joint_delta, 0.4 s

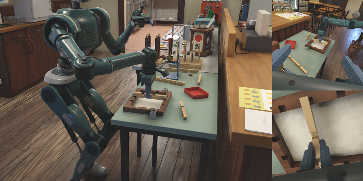R joints 64 42 -66 92 -104 94 45, 490 -205 45, -3 10 -99, 0 -99 -10, 11. L joints 4 43 42 127 -60 87 -35, 334 275 309, 39 -90 -21, -92 -38 -8, 110. Torso joints 349. Base. Camera 766 -1381 552, -26 89 -37, 96 28 0

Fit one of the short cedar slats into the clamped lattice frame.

R476516506512495461494489 B500500500
